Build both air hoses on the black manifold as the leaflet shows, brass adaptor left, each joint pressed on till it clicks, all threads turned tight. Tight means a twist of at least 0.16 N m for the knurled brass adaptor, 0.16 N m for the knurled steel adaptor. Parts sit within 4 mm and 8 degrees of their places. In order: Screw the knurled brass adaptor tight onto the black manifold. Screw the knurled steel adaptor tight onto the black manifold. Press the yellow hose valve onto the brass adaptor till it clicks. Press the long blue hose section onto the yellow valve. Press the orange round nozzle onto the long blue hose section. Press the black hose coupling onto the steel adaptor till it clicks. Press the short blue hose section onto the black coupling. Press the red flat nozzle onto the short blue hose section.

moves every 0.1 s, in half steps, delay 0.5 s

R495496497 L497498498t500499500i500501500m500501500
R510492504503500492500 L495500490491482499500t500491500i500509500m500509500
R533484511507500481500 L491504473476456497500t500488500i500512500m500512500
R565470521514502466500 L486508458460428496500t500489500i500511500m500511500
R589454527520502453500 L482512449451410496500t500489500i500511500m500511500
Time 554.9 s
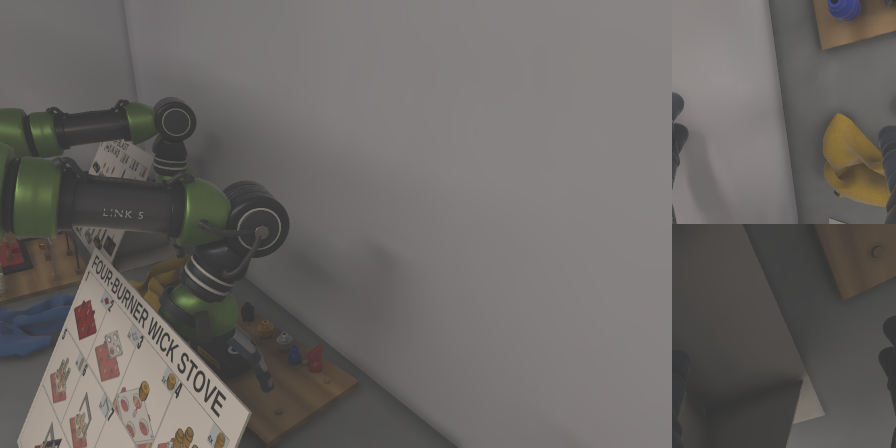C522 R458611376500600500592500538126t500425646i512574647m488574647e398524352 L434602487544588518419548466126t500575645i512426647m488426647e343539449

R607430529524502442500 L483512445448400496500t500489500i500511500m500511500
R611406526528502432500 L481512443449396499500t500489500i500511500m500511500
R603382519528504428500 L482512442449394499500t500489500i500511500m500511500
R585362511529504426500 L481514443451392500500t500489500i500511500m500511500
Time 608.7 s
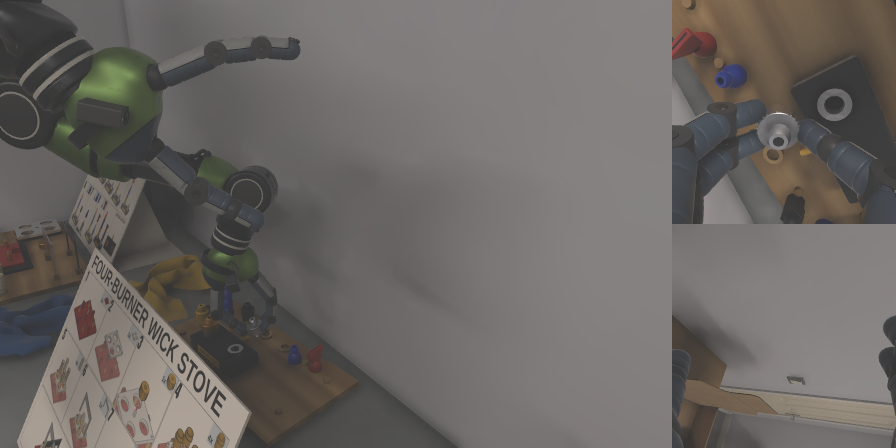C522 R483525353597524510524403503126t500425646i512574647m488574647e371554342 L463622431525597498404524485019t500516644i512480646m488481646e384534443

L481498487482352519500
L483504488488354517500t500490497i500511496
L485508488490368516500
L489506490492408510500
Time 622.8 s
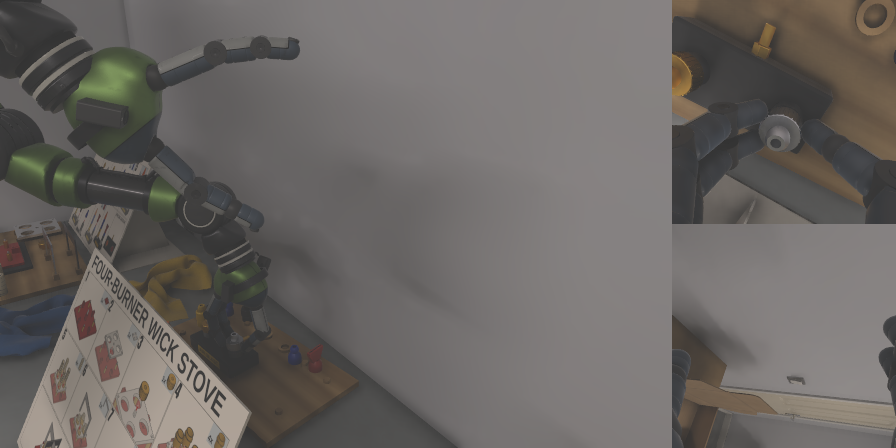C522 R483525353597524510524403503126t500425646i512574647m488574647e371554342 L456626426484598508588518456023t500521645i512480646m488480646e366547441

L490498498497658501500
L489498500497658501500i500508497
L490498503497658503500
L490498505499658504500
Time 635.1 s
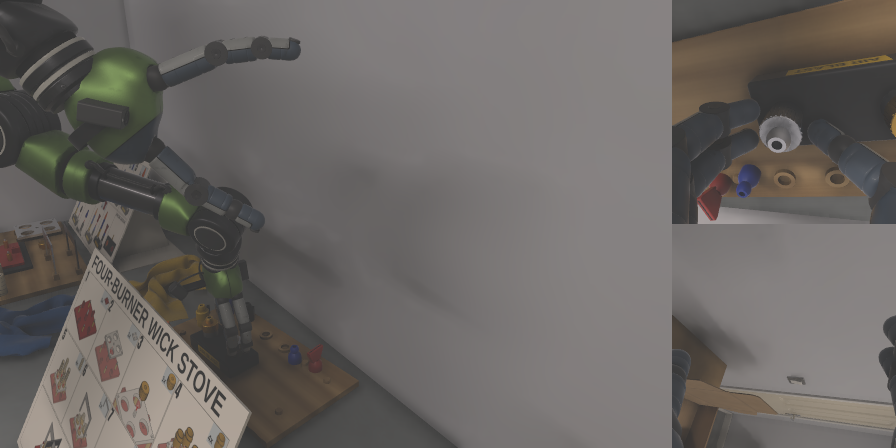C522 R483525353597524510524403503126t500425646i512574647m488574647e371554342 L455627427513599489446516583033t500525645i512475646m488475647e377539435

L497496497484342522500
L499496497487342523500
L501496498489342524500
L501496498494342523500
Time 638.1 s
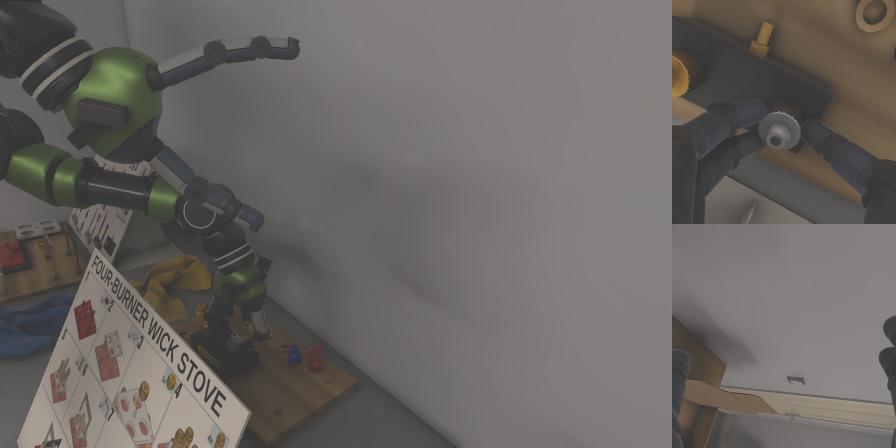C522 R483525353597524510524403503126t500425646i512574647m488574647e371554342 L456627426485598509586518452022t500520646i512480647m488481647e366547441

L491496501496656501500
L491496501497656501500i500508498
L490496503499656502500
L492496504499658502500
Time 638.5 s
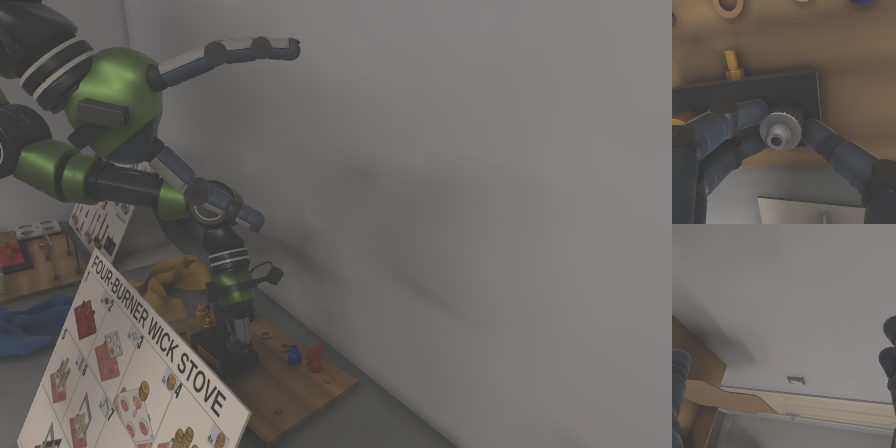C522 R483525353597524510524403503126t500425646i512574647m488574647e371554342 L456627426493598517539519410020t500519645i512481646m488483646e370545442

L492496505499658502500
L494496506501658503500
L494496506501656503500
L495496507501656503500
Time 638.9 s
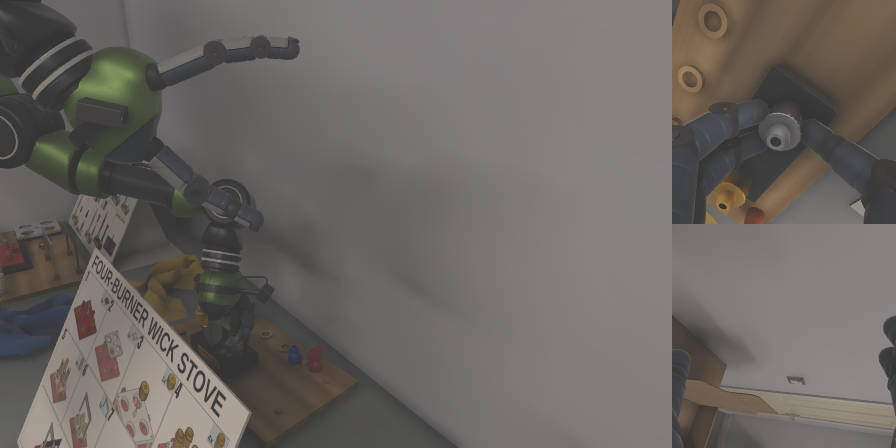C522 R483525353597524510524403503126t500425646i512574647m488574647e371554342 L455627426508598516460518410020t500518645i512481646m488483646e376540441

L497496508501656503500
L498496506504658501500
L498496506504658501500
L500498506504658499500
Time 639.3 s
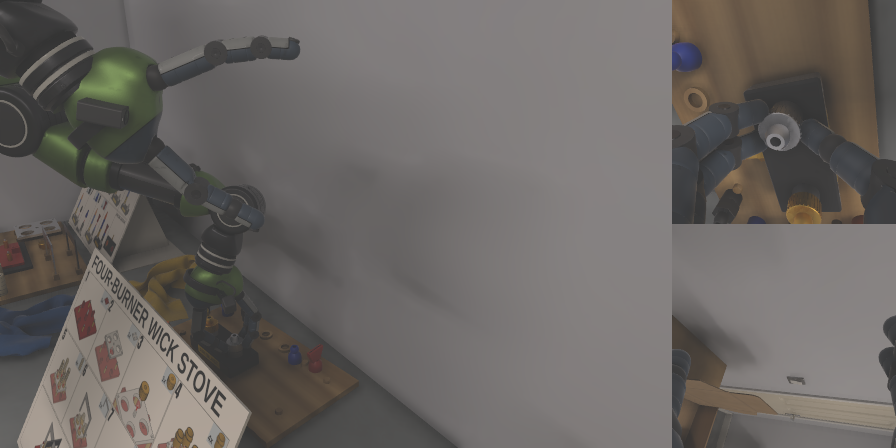C522 R483525353597524510524403503126t500425646i512574647m488574647e371554342 L455627427518598505407519468019t500518645i512481646m488483646e382536440

L501498504503658499500
L501498503503658499500
L501498503503658499500
L502498501503658497500
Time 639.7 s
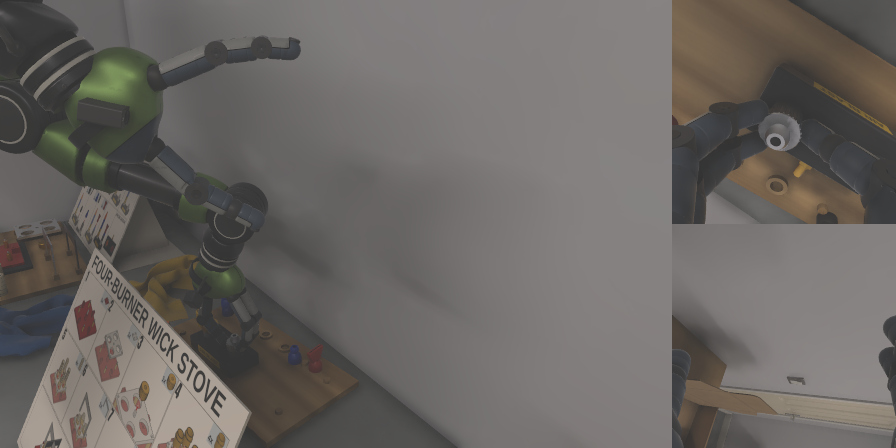C522 R483525353597524510524403503126t500425646i512574647m488574647e371554342 L455627427516598490413519546019t500518645i512481646m488483646e383534437

L502498501503658497500
L503498499501650496500
L502496501501612496500
L501496503501566496500
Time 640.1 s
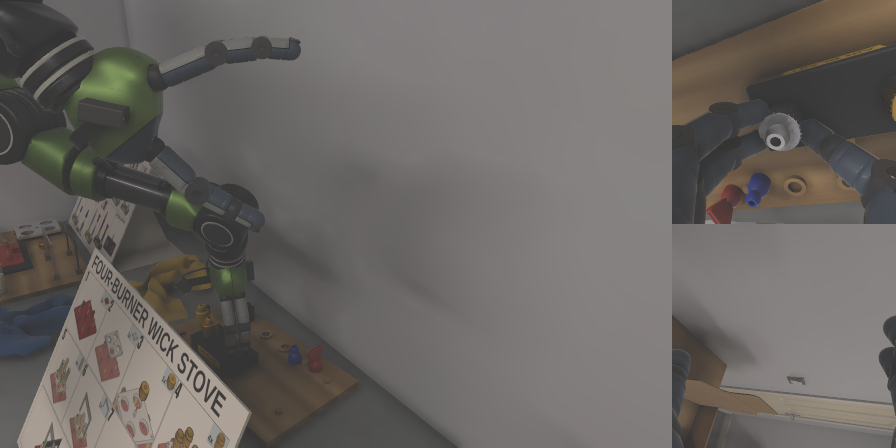C522 R483525353597524510524403503126t500425646i512574647m488574647e371554342 L456627427504598481475519595019t500518645i512481646m488483646e378539436

hold
hold
hold
hold
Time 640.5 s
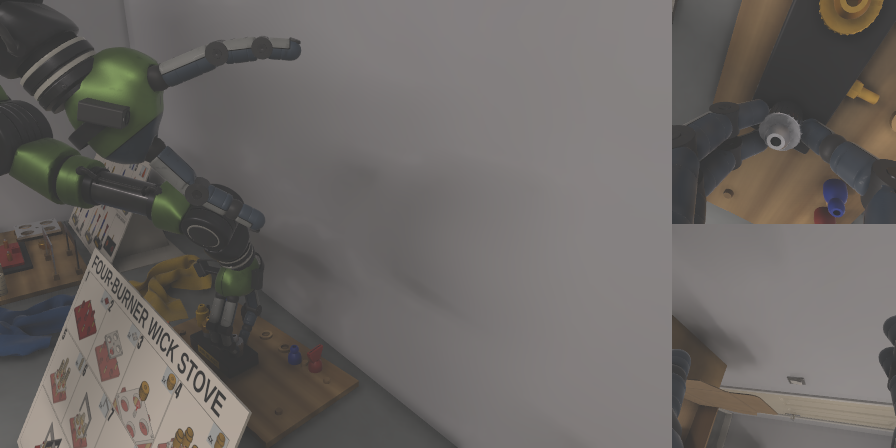C522 R483525353597524510524403503126t500425646i512574647m488574647e371554342 L456627427491598483544519588019t500519645i512481646m488483646e371544437

L497496503500498494500t500492497i500506498m500506498
L497496503500494489500t500497499i500502499m500502499
L494496504500480487500t500501500i500499500m500499500
L494498504502460488500t500502500i500498500m500498500
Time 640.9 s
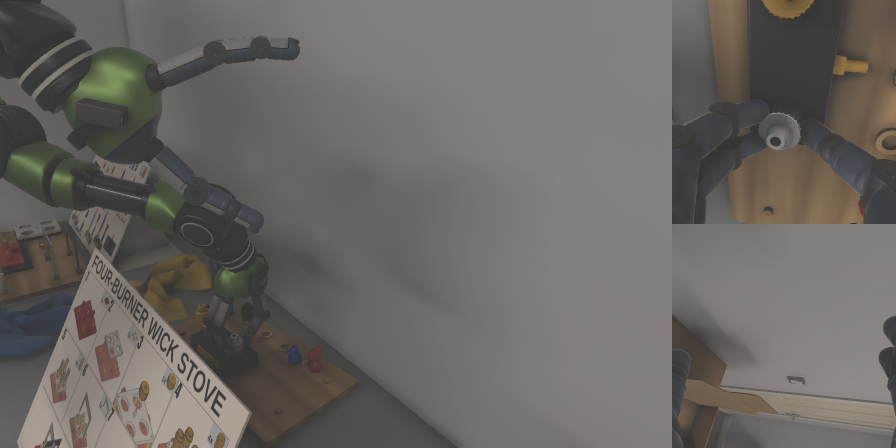C522 R483525353597524510524403503126t500425646i512574647m488574647e371554342 L456627427486598489574518565019t500518645i512481646m488483646e369545438

L494498504505424493500t500504500i500497500m500497500
L493498502505390498500t500504500i500496500m500496500
L495498502506364500500t500505500m500495500
L496498501506352502500
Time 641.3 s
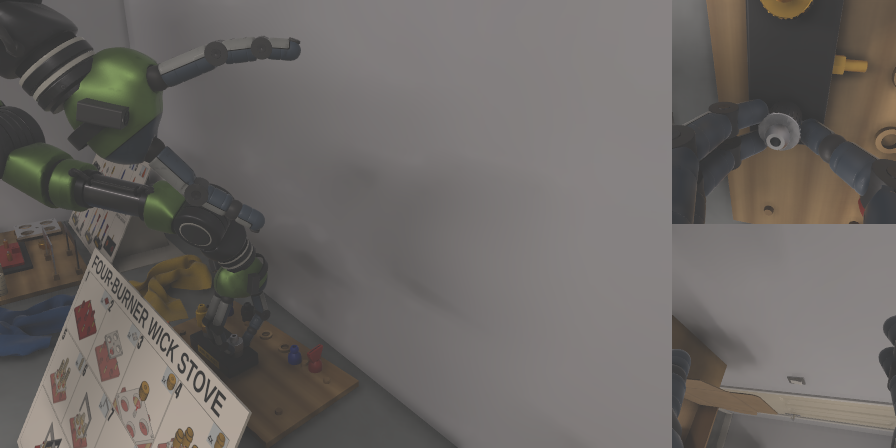C522 R483525353597524510524403503126t500425646i512574647m488574647e371554342 L456627427487599489574517564020t500518645i512481646m488482646e368546438

L495496502504346501500m500498500
L493496502499344502500i500499500
L490496503497344503500
L489496502493344502500
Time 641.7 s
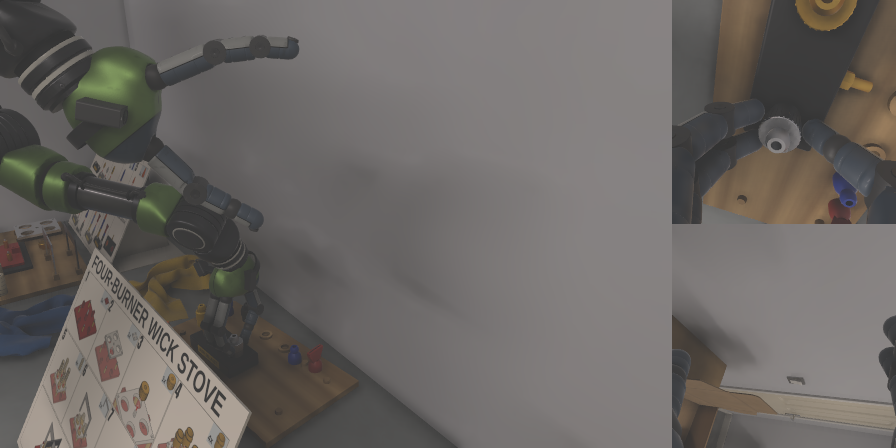C522 R483525353597524510524403503126t500425646i512574647m488574647e371554342 L456627427496599487551513585027t500522645i512478646m488478647e367546437

L489496500489344502500
L489496500485344501500
L492496499483344505500
L494496498482344508500
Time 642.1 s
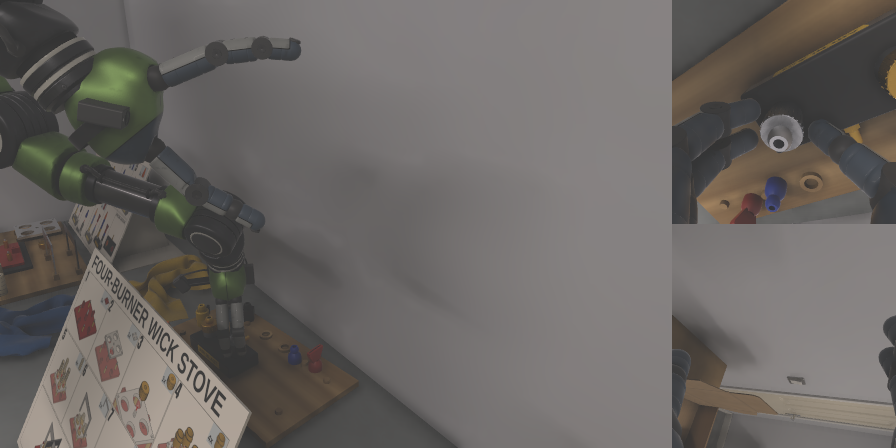C522 R483525353597524510524403503126t500425646i512574647m488574647e371554342 L456627427506599488475513596033t500526645i512476646m488475647e378538434

L497496497483346513500
L499496497485344518500
L501496496488344521500
L501496498489344524500
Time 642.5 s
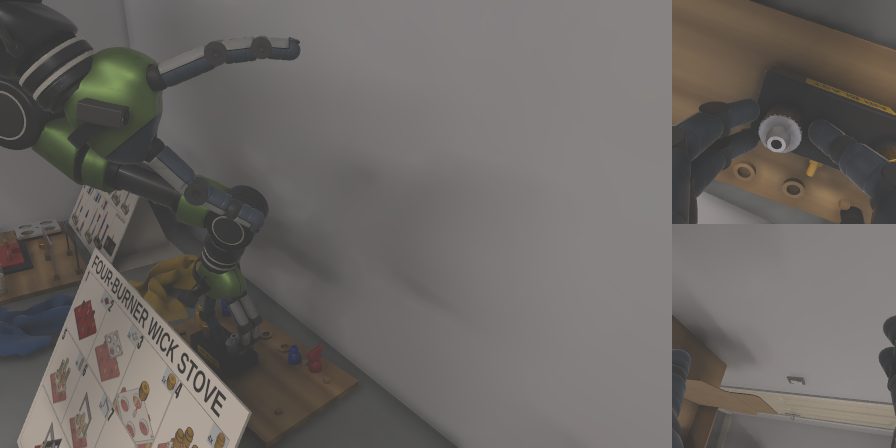C522 R483525353597524510524403503126t500425646i512574647m488574647e371554342 L455628427514599492413516546033t500526645i512475646m488475647e385532436

L501496498494344523500
L501496498497344520500
L501498496502344518500
L501498498507342515500
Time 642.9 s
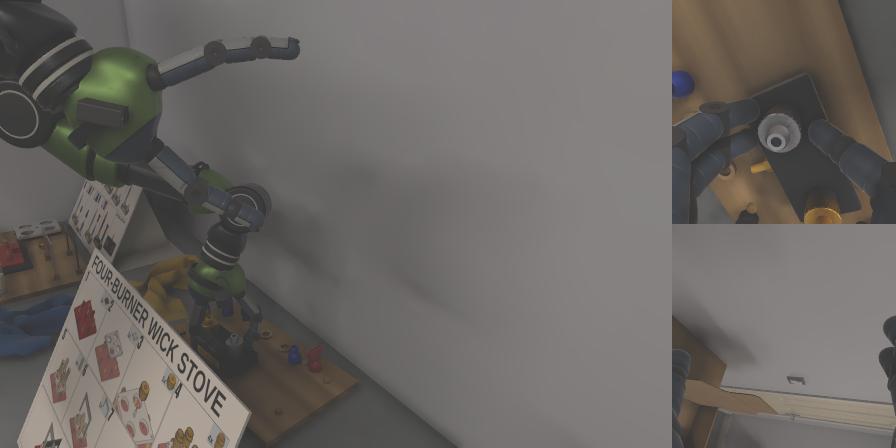C522 R483525353597524510524403503126t500425646i512574647m488574647e371554342 L455627426515599495404514477033t500526645i512475646m488475647e385533442

L503498499510342514500
L503498499515344512500
L503498497518348509500
L503498497521356506500
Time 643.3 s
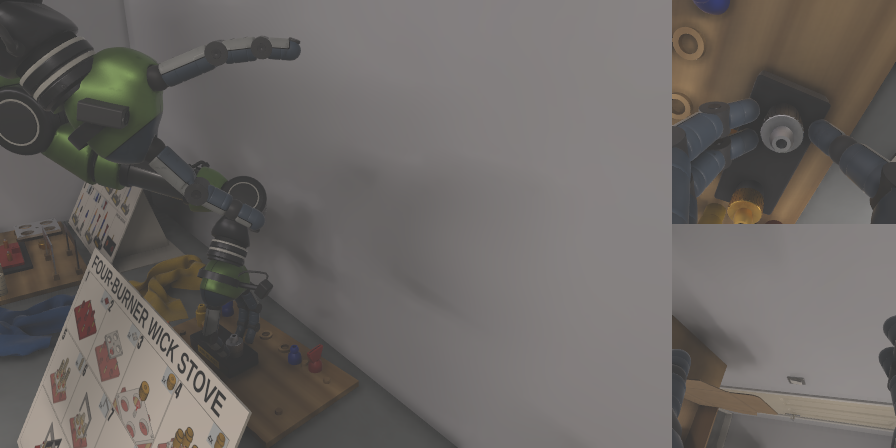C522 R483525353597524510524403503126t500425646i512574647m488574647e371554342 L456627426504600501460502408033t500526645i512475646m488475647e380538445

L505496498518390502500
L503498497511432498500
hold
L500498500503488499500
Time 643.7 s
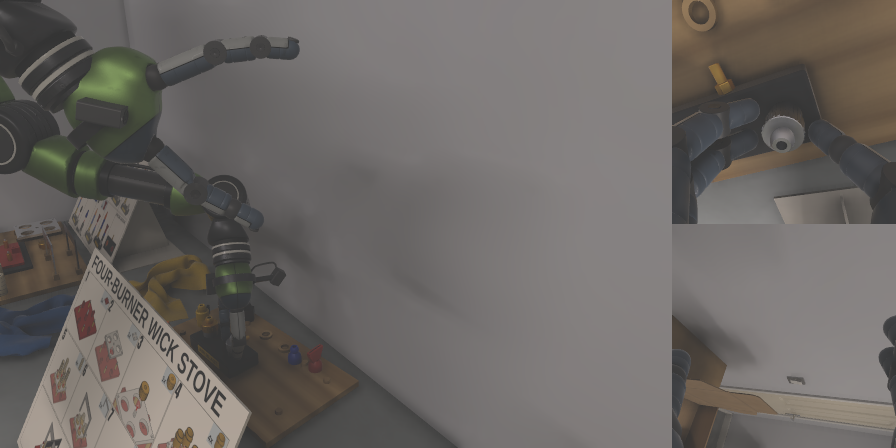C522 R483525353597524510524403503126t500425646i512574647m488574647e371554342 L456627427492600505541508409033t500526645i512475646m488475647e370545445

hold
L497498501
hold
Lt500498500i500502500m500503500
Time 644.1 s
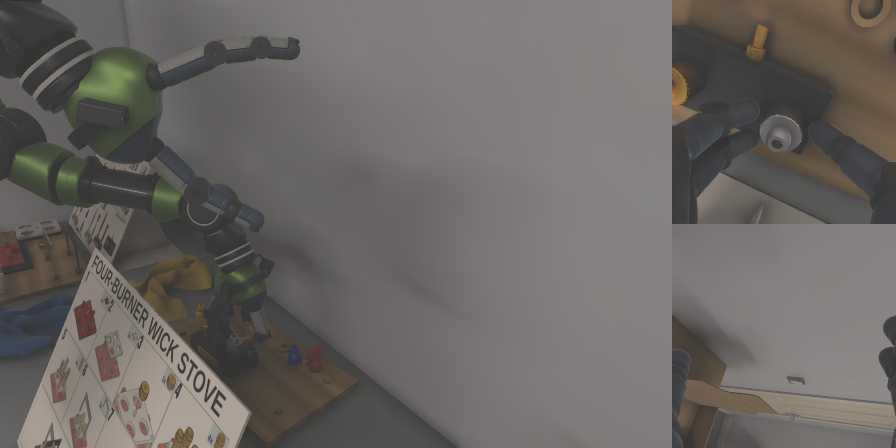C522 R483525353597524510524403503126t500425646i512574647m488574647e371554342 L456627426484598507584517449033t500526645i512475646m488475647e367547441

Lt500496500i500505500m500505500
L496498501500502500500m500505500
L496498501500506500500t500496500i500505500m500505500
L496498501500512500500t500496500i500505500m500505500
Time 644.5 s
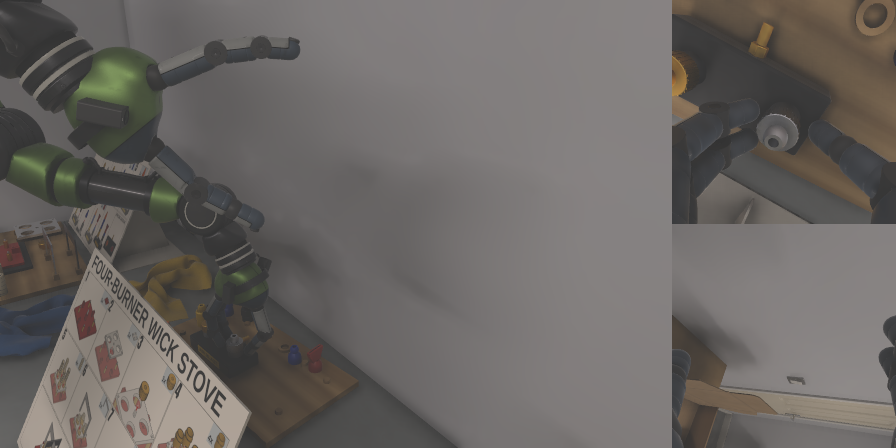C522 R483525353597524510524403503126t500425646i512574647m488574647e371554342 L457627426484598507589517457033t500526645i512475646m488475647e367547441

L496498501500526500500t500496500i500499500m500505500
L496500499500546500500t500496501i500499500m500500499
L494500498500580500500t500492497i500507497m500507497
L492500497500616500500t500482492i500516494m500515494
L492500497500642500500i500516495
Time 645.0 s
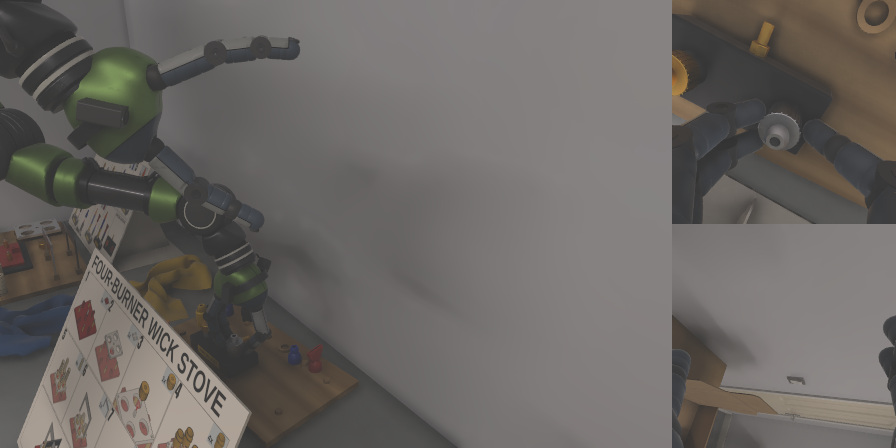C522 R483525353597524510524403503126t500425646i512574647m488574647e371554342 L456627426484598508588518456025t500522645i512479647m488479647e366547441

L491498497498656499500t500480491i500516495m500517494
L490498498497662501500t500477489i500518494m500518493
L490498498497664501500t500475487i500520492m500521492
L489498500497664501500t500472485i500522491m500523490
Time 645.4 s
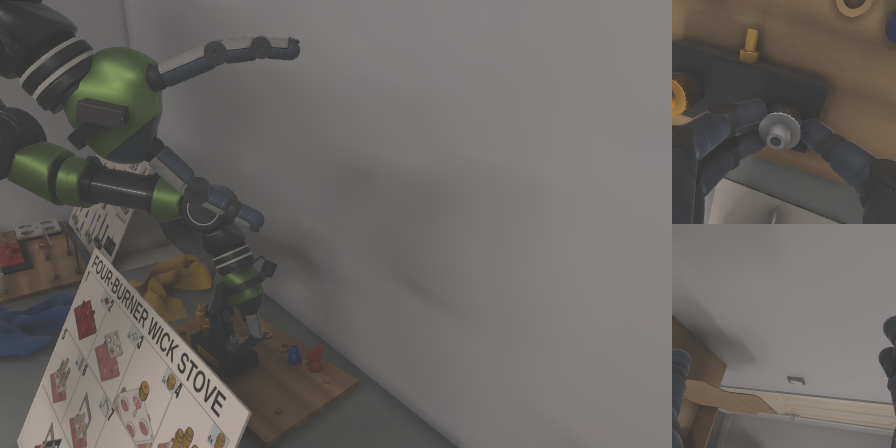C522 R483525353597524510524403503126t500425646i512574647m488574647e371554342 L456627426486598511577518439022t500519646i512480646m488481646e367546441

L490498503497664503500
L490496503499664504500
L492496505499664504500t500473486
L492496505501664504500
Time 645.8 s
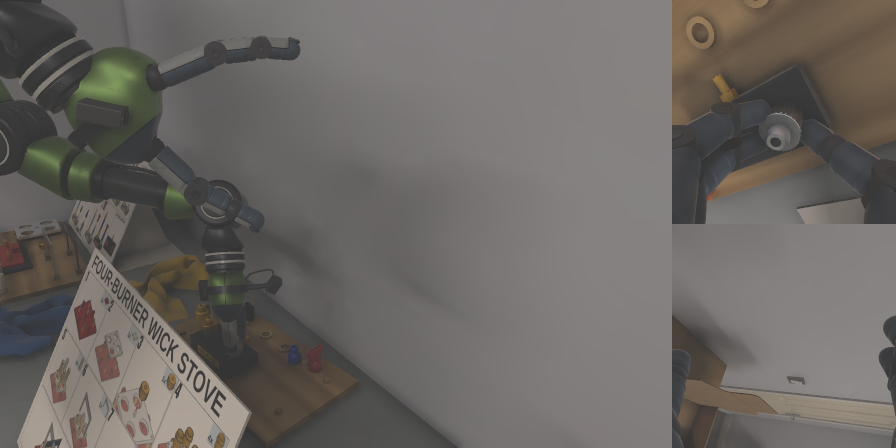C522 R483525353597524510524403503126t500425646i512574647m488574647e371554342 L455628426500598519503519402018t500518644i512482646m488483646e372544442

L494496506501662504500
L494496506501626503500
L494496504501578503500
hold
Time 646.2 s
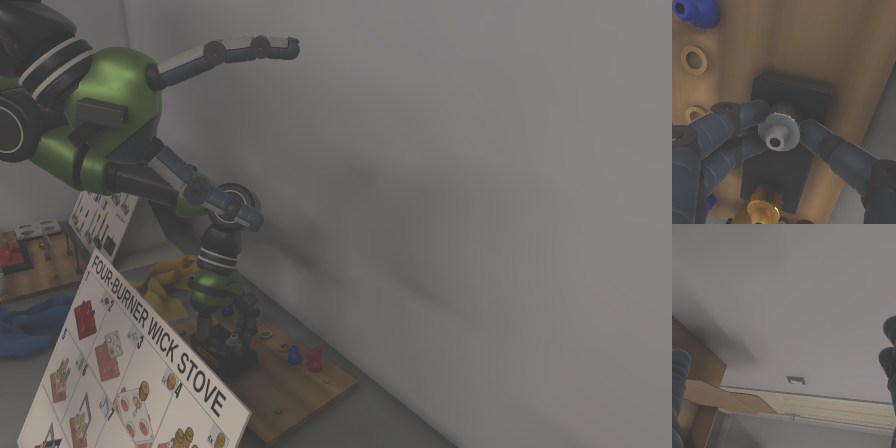C522 R483525353597524510524403503126t500425646i512574647m488574647e371554342 L455628426514598512427519434018t500517644i512482646m488483646e379538441

hold
hold
L494496500
hold
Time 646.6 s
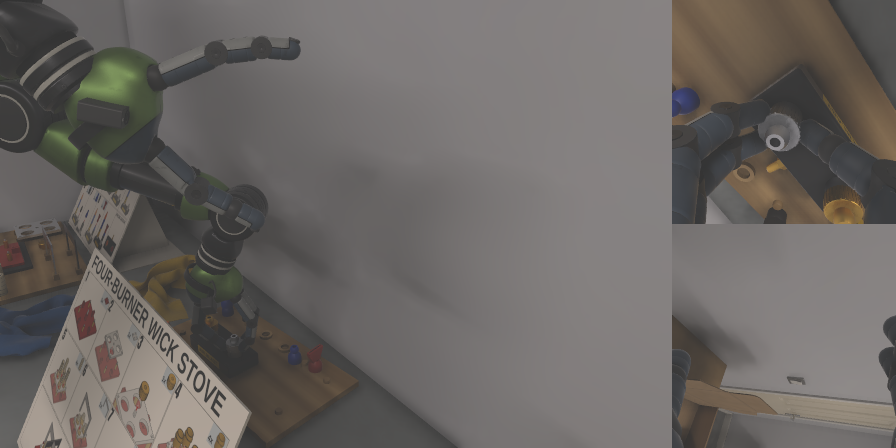C522 R483525353597524510524403503126t500425646i512574647m488574647e371554342 L455628427518598499402518504018t500517644i512482646m488483646e383534438

hold
L496496501500518500500
L495496502500534500500
L495496502500550500500
L495496502500554500500
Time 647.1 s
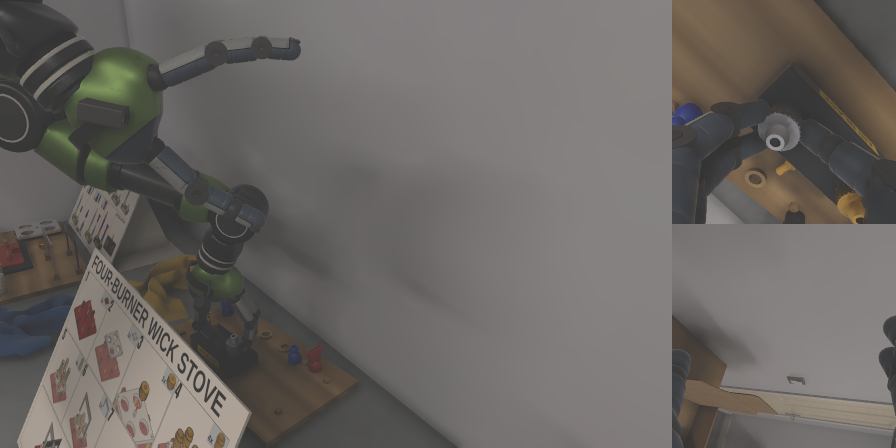C522 R483525353597524510524403503126t500425646i512574647m488574647e371554342 L455628427517598498402518514018t500517644i512482646m488483646e384534438

L497496503502558501500
L497496503502558501500
L497496503502558501500
L497496503500558500500
L497496503500558500500
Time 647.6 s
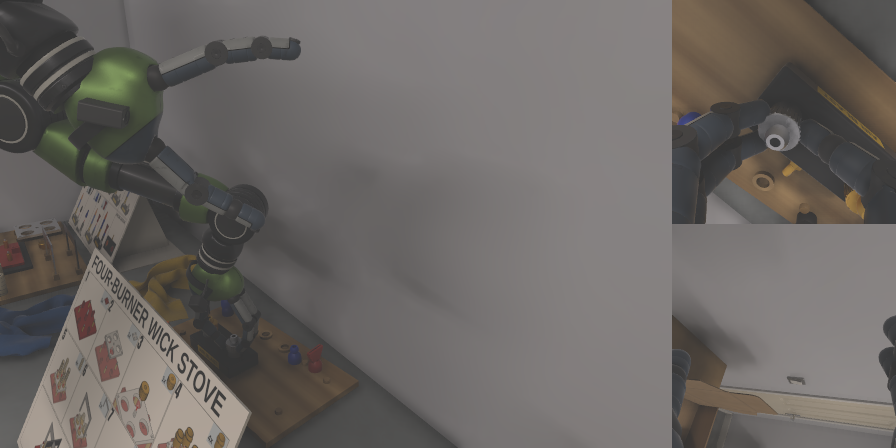C522 R483525353597524510524403503126t500425646i512574647m488574647e371554342 L455628427517598496404518523018t500517644i512482646m488483646e383534437

L497496503500558500500
L497496503502558501500
L497496503502558501500
L499496504502558501500
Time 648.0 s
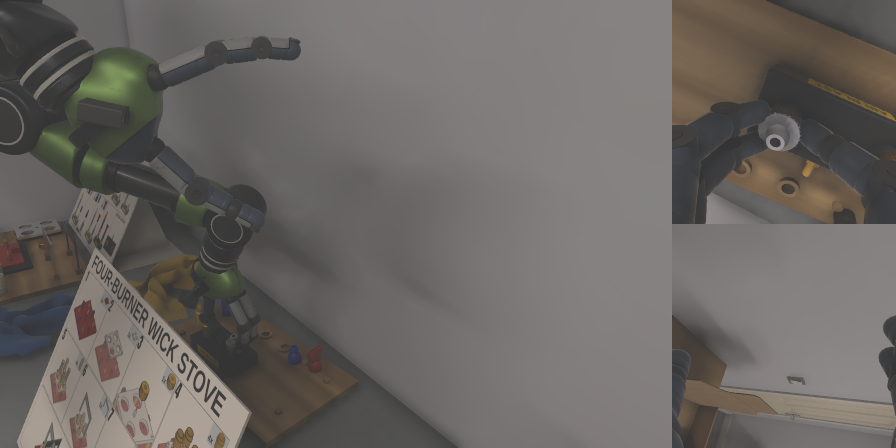C522 R483525353597524510524403503126t500425646i512574647m488574647e371554342 L455628427515598491417517553018t500517644i512482646m488483646e383535437

L499496504500558500500
L499496504501558498500
L499496504501558498500
L499496504501558498500
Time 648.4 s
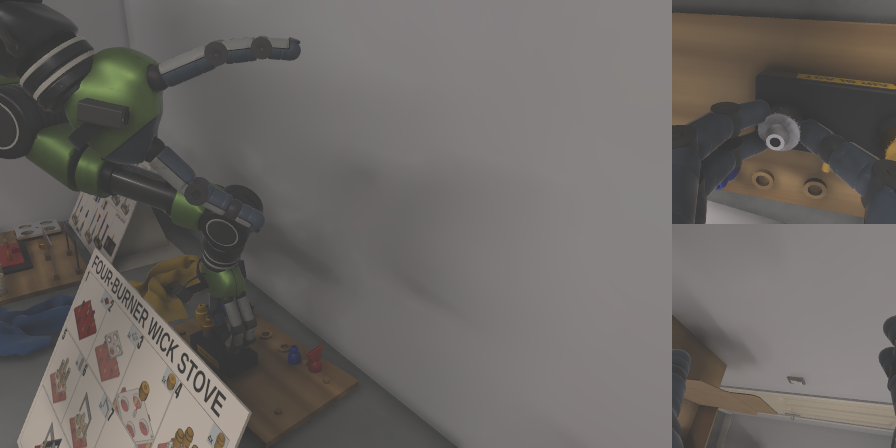C522 R483525353597524510524403503126t500425646i512574647m488574647e371554342 L455628427511598486437518575018t500517644i512482646m488483646e381536436

L499496504500558500500
L499496504500558500500
L499496502503558499500
L499496502503558499500
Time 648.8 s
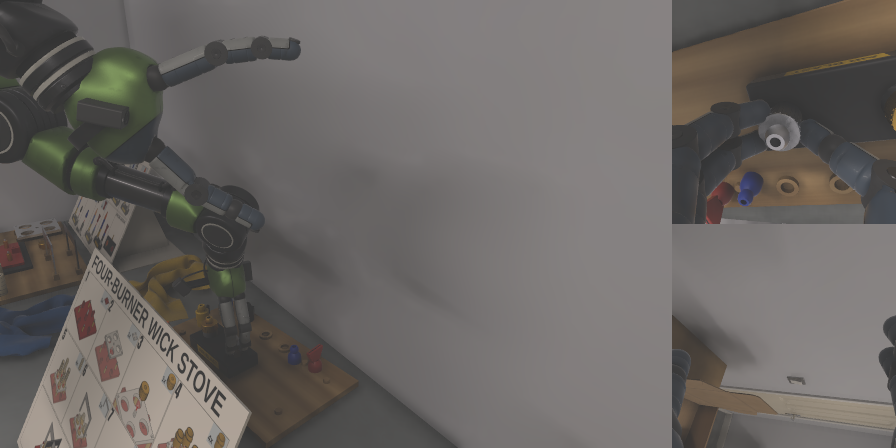C522 R483525353597524510524403503126t500425646i512574647m488574647e371554342 L455628427506598484462517591018t500517644i512482646m488483646e379538436

L501496503501558498500
L501496503501560498500
L501496503501560498500
L501496503501560498500i500523490
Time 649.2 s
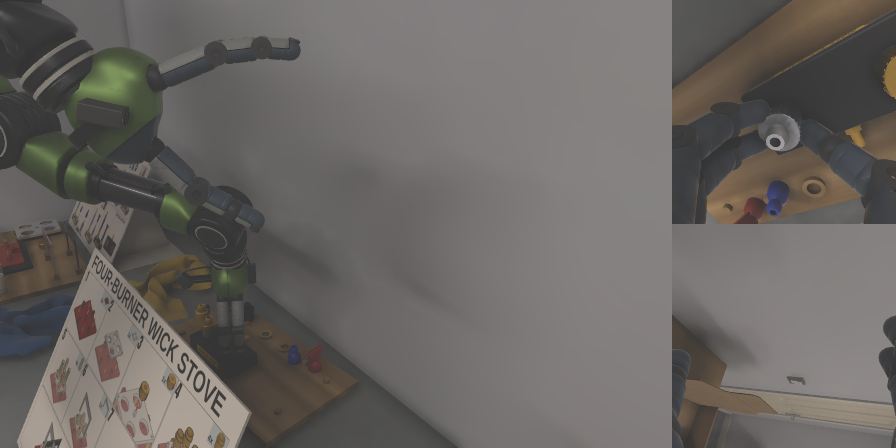C522 R483525353597524510524403503126t500425646i512574647m488574647e371554342 L455628427501598482491518598018t500517644i512482646m488483646e376540436

L501496503501558498500
L501496503501558498500
L501496503501556498500
L497498501500498500500
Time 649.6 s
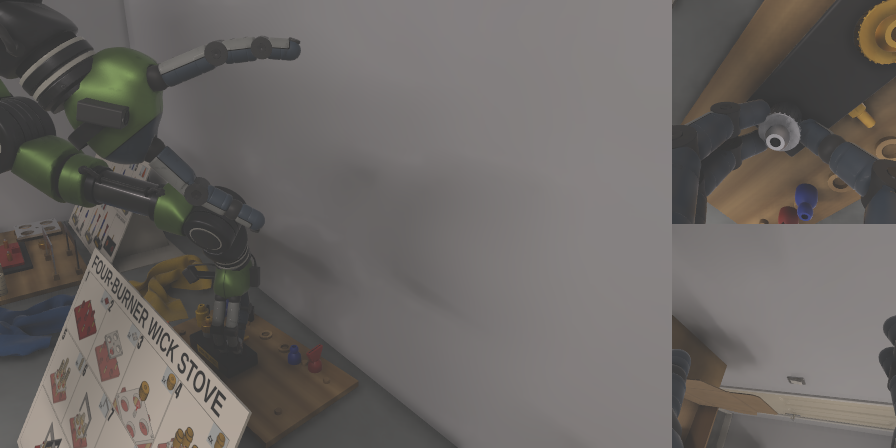C522 R483525353597524510524403503126t500425646i512574647m488574647e371554342 L456628427496598483521518596018t500517644i512482646m488483646e373542436

hold
hold
hold
hold
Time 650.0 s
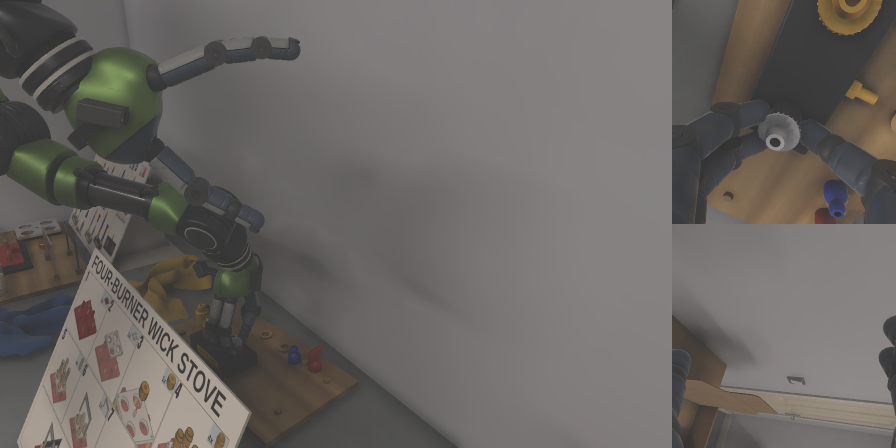C522 R483525353597524510524403503126t500425646i512574647m488574647e371554342 L456628427491598485549517586018t500517644i512482646m488483646e371544437

Lt500476488i500520491m500521491
Lt500489496i500509497m500510497
Lt500501500i500499500m500500501
Lt500502500i500498500m500498500
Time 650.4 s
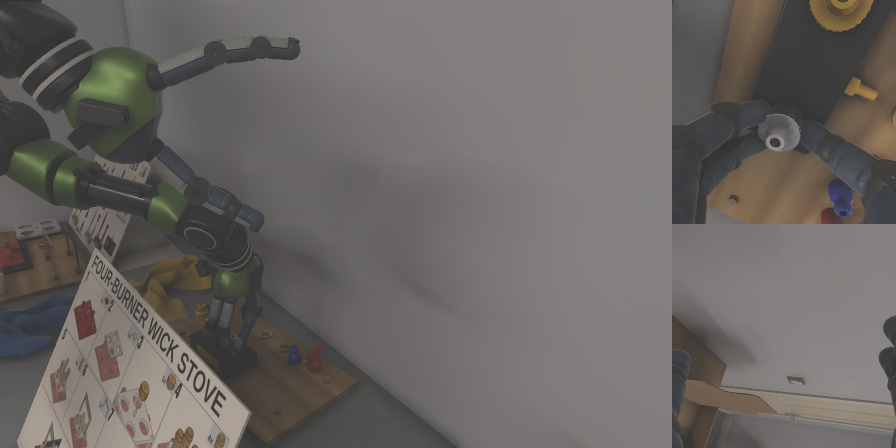C522 R483525353597524510524403503126t500425646i512574647m488574647e371554342 L456628427490598485549518585017t500517644i512483646m488483646e371543437

Lt500503500i500497500m500497500
L497498501t500503500i500497500m500497499
Lt500506500i500494500m500494499
Lt500505501m500494500
Lt500504501
Lm500498501
hold
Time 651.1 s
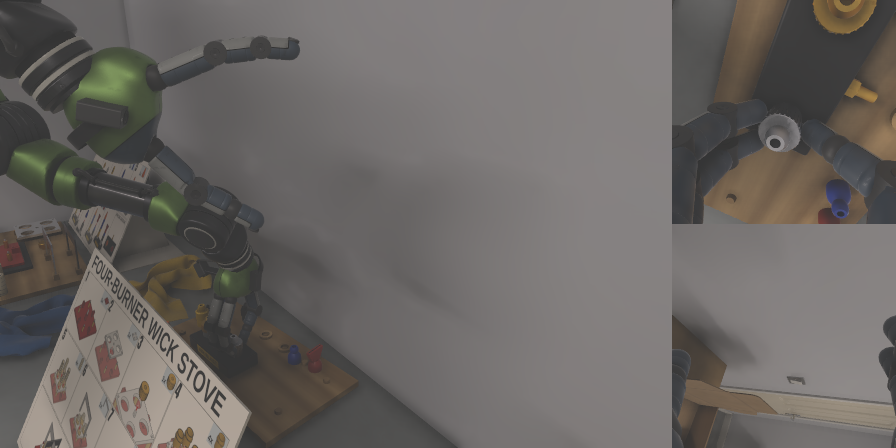C522 R483525353597524510524403503126t500425646i512574647m488574647e371554342 L456628427491598485548518586023t500520644i512480646m488480647e371543437

Lt500501500
hold
hold
L497496501
L497478503
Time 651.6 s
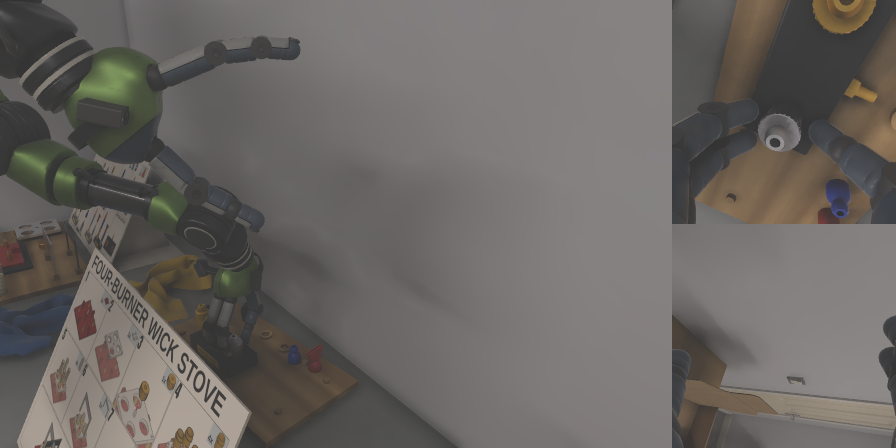C522 R483525353597524510524403503126t500425646i512574647m488574647e371554342 L456628427491598485548517586036t500527645i512474646m488474647e371543437

L493452508500496500500
L476436530504480499500
L455432558511458500500
L434446587517436500500
L421464605519422501500
L414482613520416499500
L415498616520414499500
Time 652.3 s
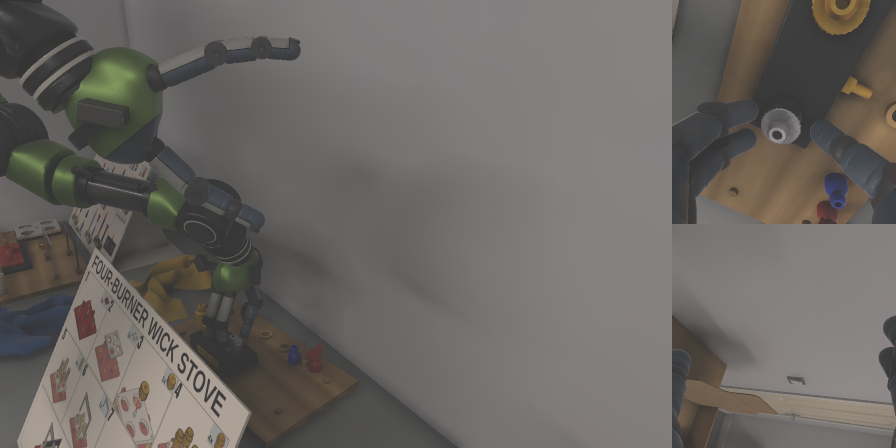C522 R483525353597524510524403503126t500425646i512574647m488574647e371554342 L456624428491598485547517586036t500527645i512474646m488474647e370544437

L421512605518420498500
L434524589514432497500
L451524563511452498500
L470518536507472498500
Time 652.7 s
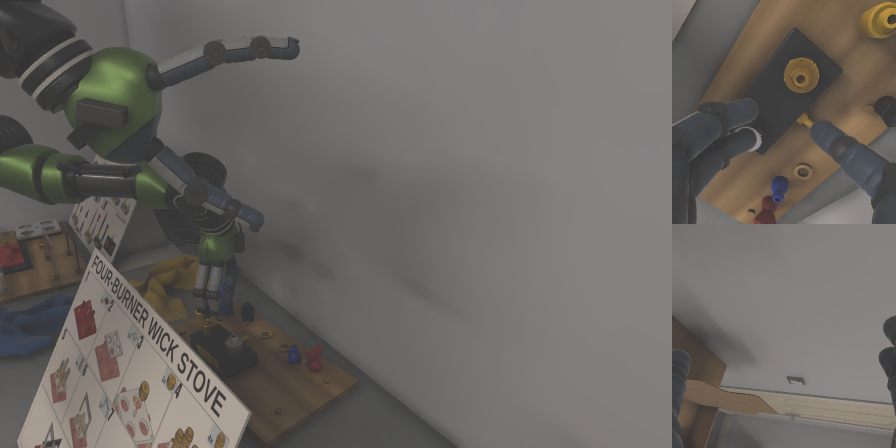C522 R483525353597524510524403503126t500425646i512574647m488574647e371554342 L447616440495599491518510598036t500527645i512474646m488474647e362549441

hold
hold
hold
hold
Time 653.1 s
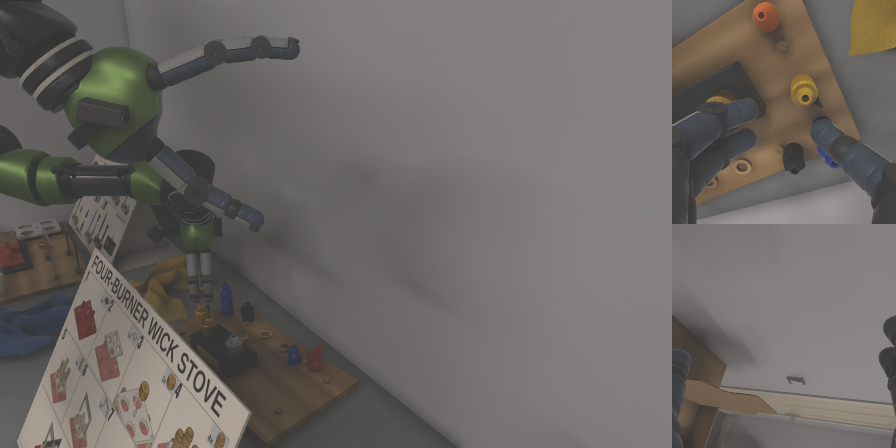C522 R483525353597524510524403503126t500425646i512574647m488574647e371554342 L436618456500600498478502597036t500527645i512474646m488474647e354553445

L498522499
L501544498
L499560497
L501562498
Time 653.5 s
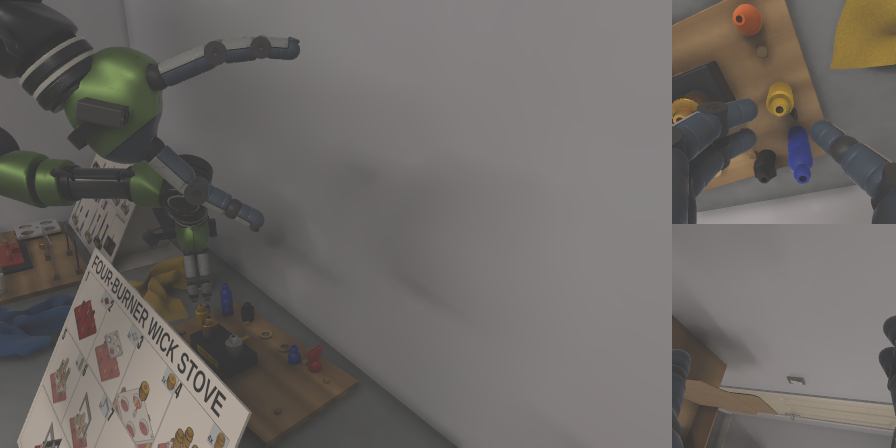C522 R483525353597524510524403503126t500425646i512574647m488574647e371554342 L433620459500600500470500595036t500527645i512474646m488474647e353554446

L498554499
L498542499
L496528501
hold
hold
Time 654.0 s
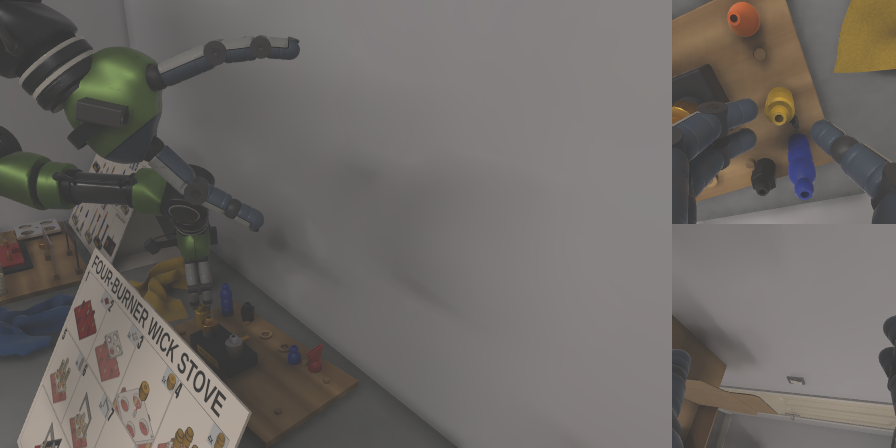C522 R483525353597524510524403503126t500425646i512574647m488574647e371554342 L434625459500600500470500595036t500527645i512474646m488474647e354553446

hold
hold
Lt500495500i500504500m500506499
L498498499
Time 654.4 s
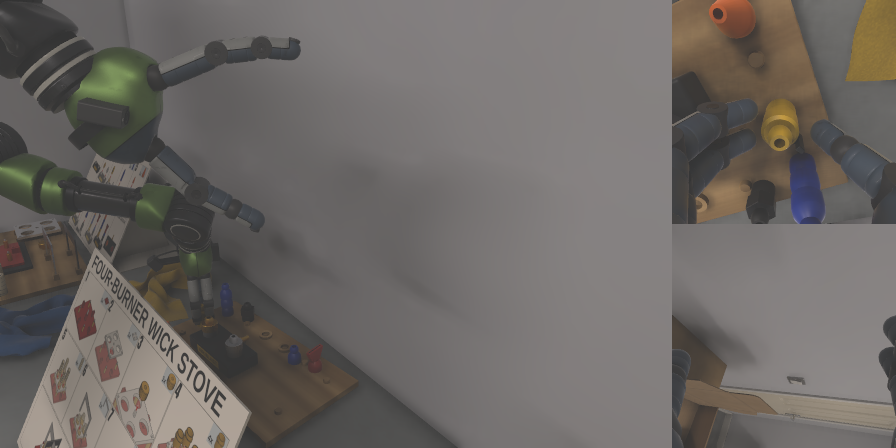C522 R483525353597524510524403503126t500425646i512574647m488574647e371554342 L434632459500600500470500595036t500527645i512474646m488474647e356552446

Li500504500m500505500
Lt500495500i500504500m500504500
Lt500496500i500504500m500504500
Lt500495500i500504500m500505500
Lt500495500i500504500m500505500
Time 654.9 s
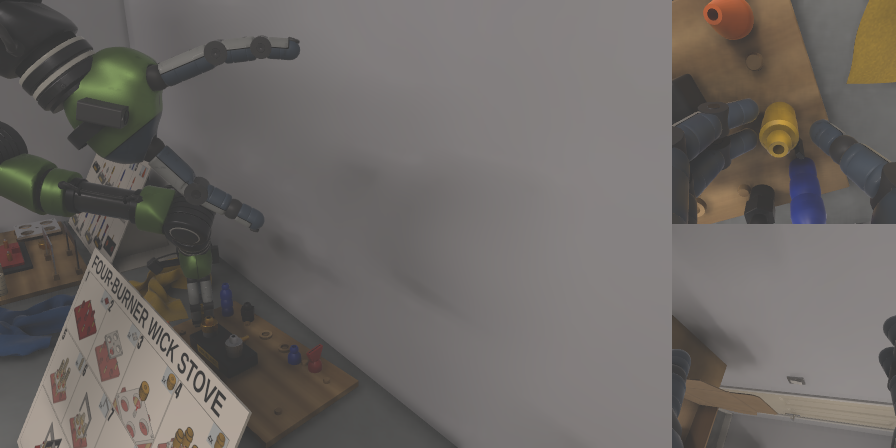C522 R483525353597524510524403503126t500425646i512574647m488574647e371554342 L434633459500600500470500595035t500526645i512475646m488475647e356552446

Lt500498500i500504500m500505500
Lt500501500i500504500m500499500
Lt500493497i500504498m500505498
Lt500480491i500513495m500515494
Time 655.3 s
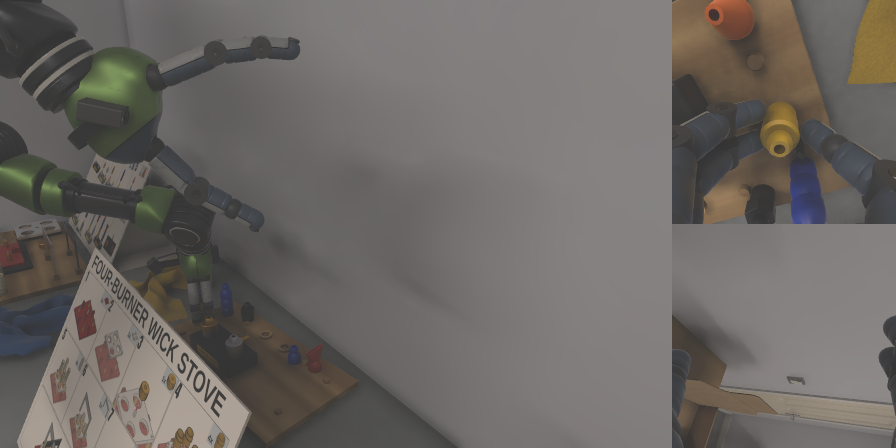C522 R483525353597524510524403503126t500425646i512574647m488574647e371554342 L434633459500600500470500595022t500519645i512480646m488481646e356552446

Lt500469483i500521490m500524489
L498482499500498494500t500469482i500524489m500525488
L496452499501494479500t500471484m500526488
L496428494500470466500t500473485
L495416483495434456500
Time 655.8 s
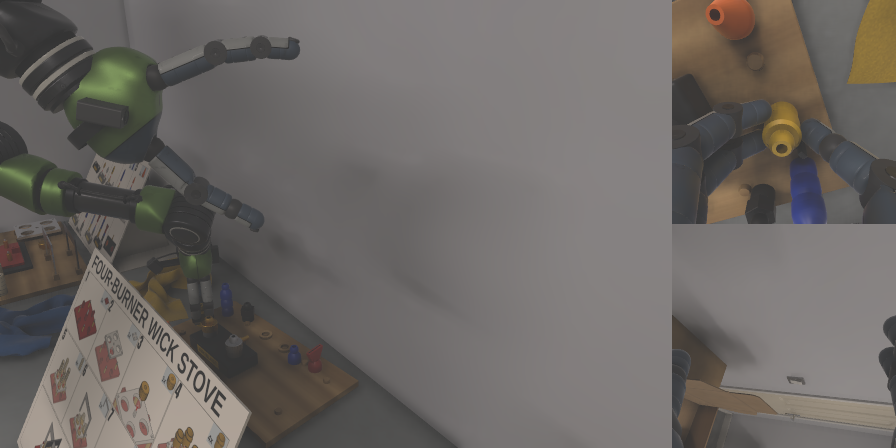C522 R483525353597524510524403503126t500425646i512574647m488574647e371554342 L434633459500600500470500595019t500519646i512483647m488483647e356552446

L498422476484400451500
L501440468473378450500
L503458467462368452500
L505472468454366458500
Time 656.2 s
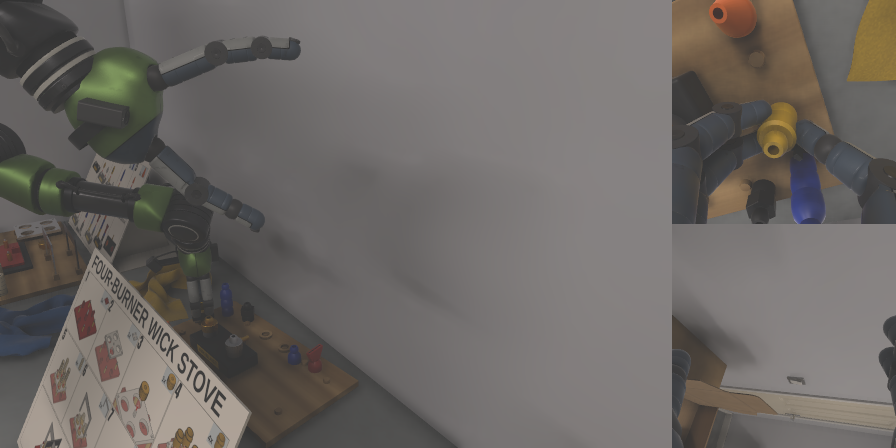C522 R483525353597524510524403503126t500425646i512574647m488574647e371554342 L434632459502600500469500595014t500514643i512483646m488484646e354553446

L507480469448366468500
L510484467442368483500
L510488465442368502500
L515490465444366520500
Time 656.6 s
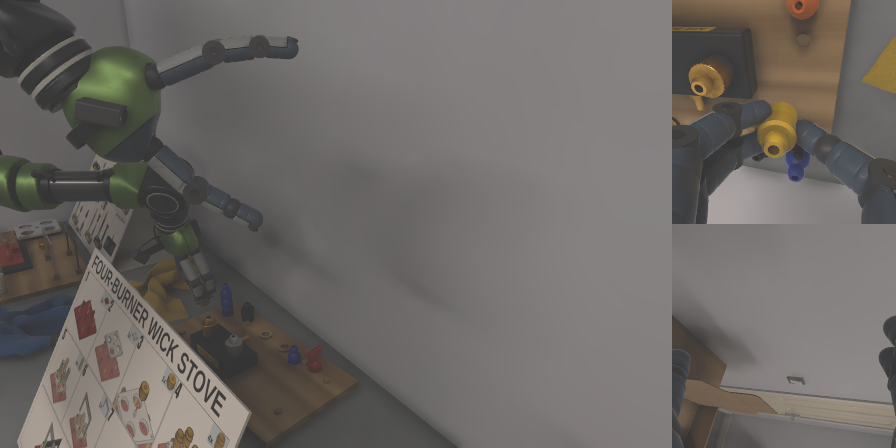C522 R483525353597524510523403503126t500425646i512574647m488574647e371554342 L434619456528596501435518574014t500514643i512483646m488484646e344556446

L519494464447364534500t500473486i500525488m500526487
L521496465455362541500
L521498465465360545500
L521500465477358547500
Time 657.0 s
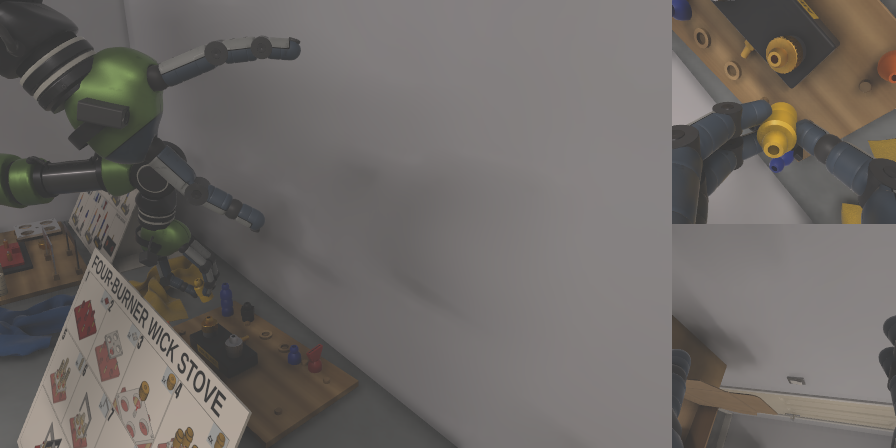C522 R483525353597524510524403503126t500425646i512574647m488574647e371554342 L436615450545589504411544508014t500514643i512483646m488484646e340557447

L517500470485378541500
L508500479492418529500
hold
hold
